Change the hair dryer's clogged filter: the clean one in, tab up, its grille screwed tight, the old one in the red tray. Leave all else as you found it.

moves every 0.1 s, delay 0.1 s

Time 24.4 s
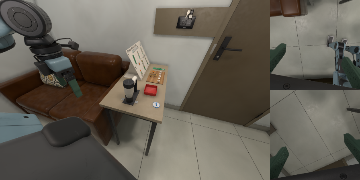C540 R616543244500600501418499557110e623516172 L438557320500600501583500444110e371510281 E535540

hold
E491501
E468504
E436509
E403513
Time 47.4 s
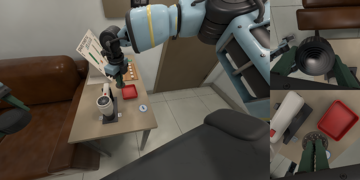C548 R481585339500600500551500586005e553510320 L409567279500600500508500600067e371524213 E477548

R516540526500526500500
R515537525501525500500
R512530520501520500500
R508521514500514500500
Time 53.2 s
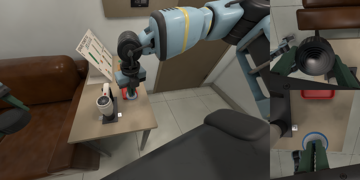C548 R494580319500600500590500544005e571511321 L409567279500600500508500600067e371524213 E477548

R460479489e460487494
R456490488
R455500488501500500500
R460507489
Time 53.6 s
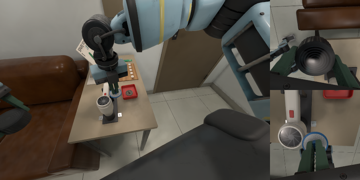C548 R476572314500600500590500545005e555506318 L409567279500600500508500600067e371524213 E477548

R469508492
R481506495
R492502498
hold
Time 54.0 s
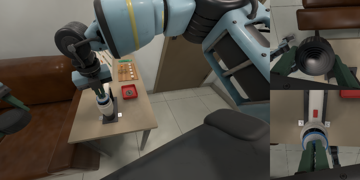C548 R465575311500600500590500545005e541508316 L409567279500600500508500600067e371524213 E477548

R500500500
hold
R500504500
R501510500
R501512500
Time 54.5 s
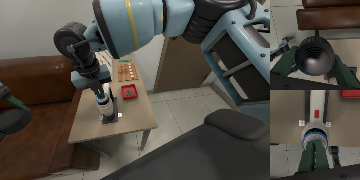C548 R465576311500600500590500544005e541508316 L409567279500600500508500600067e371524213 E477548

R500509501
R500507501
R500507500
R500506500
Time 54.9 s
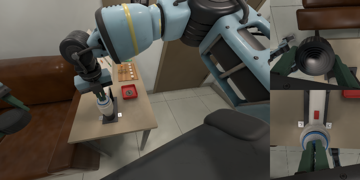C548 R465580311500600500590500544005e540510317 L409567279500600500508500600067e371524213 E477548

hold
hold
R500501500500500500521
L500500500
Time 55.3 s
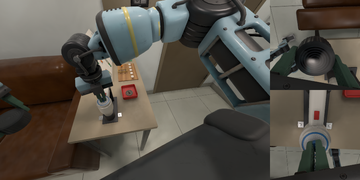C548 R465581311500600500590500545005e540511317 L409567279500600500508500600067e371524213 E477548

hold
hold
R501497500500500500540
R503484501500500500540
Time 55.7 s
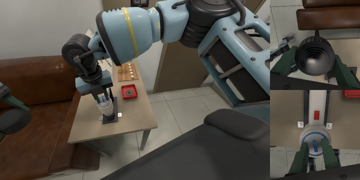C548 R465581311500600500590500545033e540511317 L409567279500600500508500600067e371524213 E477548

R508471503500500500540 L502500501
R524472509500500500540e526483499 L515500508
R541481513500500500540 L530500516500501500500
R550488517500500500530 L541500523
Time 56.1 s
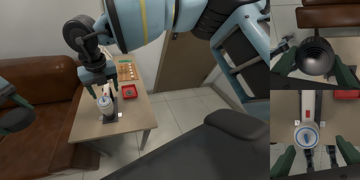C548 R472571314500600500590500545087e547506317 L414567282500600500508500600067e372523216 E477548

R551490517 L546500526500501500500
R551491517 L547500527500502500500
R551491516 L547500526e529490541
R550492516 L548500526e532490539
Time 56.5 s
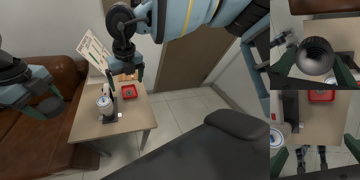C548 R495567321500600500590500545110e569505318 L434567293500600499511501599067e381521234 E477548

R551491517e548514496 L548499526501501500500e534493538
R551491517 L548500527501502499500e537495536
R549493516 L546500526
R541493513 L538500521500501500500
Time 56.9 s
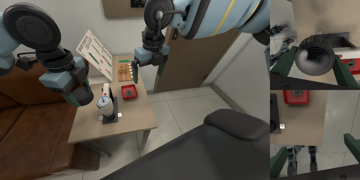C548 R517563329500600500590500545110e591510316 L455567305500600500513500599067e396517251 E477548

R530494510 L529500515
R515497505 L515500508
R504499502 L504500503
hold
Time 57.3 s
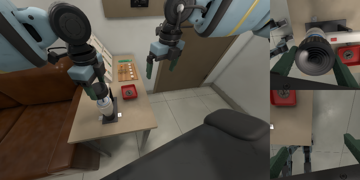C548 R528561332500600500590500545110e602513313 L465567310500600500513500599067e407517260 E477548

hold
L500513500
L501525500
L500528500
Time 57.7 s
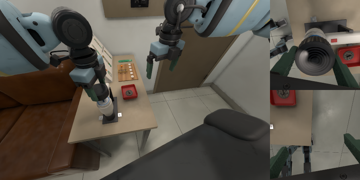C548 R528561332500600500590500545110e602513313 L465571311500600500513500599067e407518260 E477548

L500524499500501500500
L500518499
L500512500
L500508500e501501501
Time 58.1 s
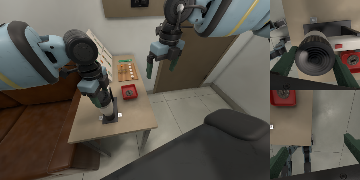C548 R528561332500600500590500545110e602513313 L465580310500600500514500599067e406524261 E477548

L500507500500501500500
L500505500500509500500
L500505500500520500500
L500505501500535500500
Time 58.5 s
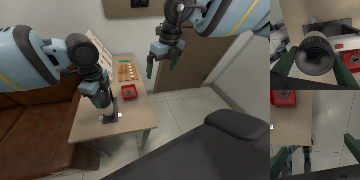C548 R528561332500600500590500545110e602513313 L465582311500600500523500597067e406524262 E477548

L500505501499548500500e499507501
L500504500499554500500e499507501
L500504500500556500500e499507501
L500504500500556500500e499507501
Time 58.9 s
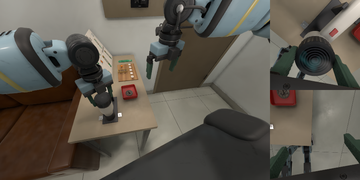C548 R528561332500600500590500545110e602513313 L465582311500600500581500558067e406527262 E477548

L500504500499556500500e499507501
L500504501499555500500e500507501
L500504500499555500500e501507502
L500504500499556500500e500506501
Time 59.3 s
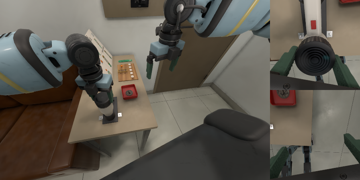C548 R528561332500600500590500545110e602513313 L465582311500600500598500479067e405529262 E477548

L500504500499556500500e500506501
L500503500499556500500e500506501
L500503500500555500500
L500503500500555500500
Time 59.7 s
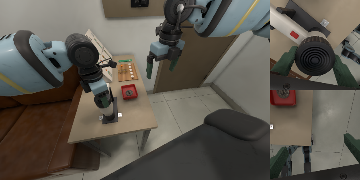C548 R528561332500600500590500545110e602513313 L466582310500600500550500413067e405531262 E477548

L500503500499556500500e501503501
L500503501499556500500
L500503500500556500500
L500503500500555500500
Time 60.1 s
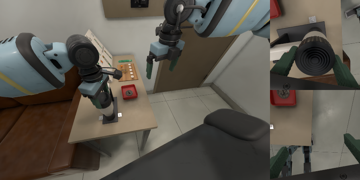C548 R528561332500600500590500545110e602513313 L465583311500600500469500405067e405533263 E477548

L500502500500555500500e501502501
L500502500500556500500
L500502500500556500500
L500502501500555500500e501502501
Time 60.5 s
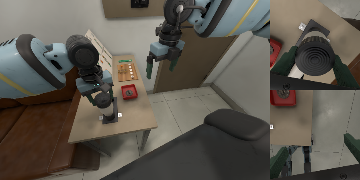C548 R528561332500600500590500545110e602513313 L465583310500600500409500459067e405535263 E477548

L500502501500555500500
L500502500500556500500
L500502500500552500500
L500501500500533500500
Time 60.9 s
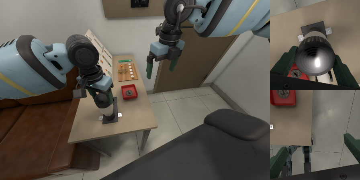C548 R528561332500600500590500545110e602513313 L465583310500600500408500539067e405536263 E477548

hold
hold
hold
L500501501500501500514
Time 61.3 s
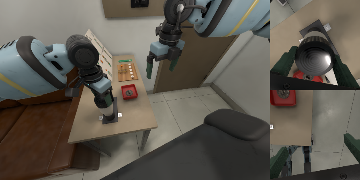C548 R528561332500600500590500545110e602513313 L465583310500600500417500555067e405537263 E477548

hold
L500501500
hold
L500500500500488500500e499496499
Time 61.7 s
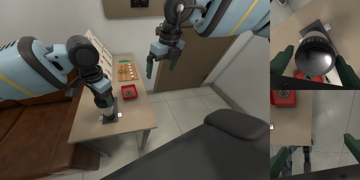C548 R528561332500600500590500545110e602513313 L465583310500600500417500556081e405537263 E477548

L500500500500466500500
L499499500500451501500
L499500500500447501500e499496499
L500500500501447500500
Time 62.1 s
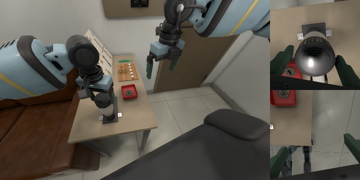C548 R528561332500600500590500545110e602513313 L465583310500600500400500505081e405536263 E477548

L500500500501447500500
L500499500500447500500e501495500
L500500500500447500500
L500500500500447501500
